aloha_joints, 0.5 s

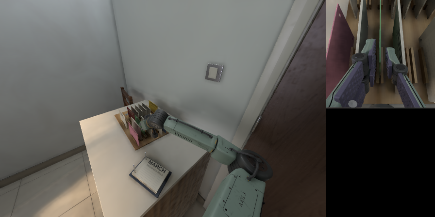R joints 43 85 -79 119 66 -59 33, 759 250 103, 52 55 -65, 73 -68 1, 14. Torso joints 616. Base. Camera 245 18 550, 85 17 -50, 20 -98 0
[0.749, 1.488, -1.387, 2.082, 1.145, -1.026, 0.581, 0.12, 0.616, 0.000, 0.000, 0.000]

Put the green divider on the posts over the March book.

[0.748, 1.491, -1.383, 2.081, 1.149, -1.029, 0.581, 0.00, 0.616, 0.000, 0.000, 0.000]
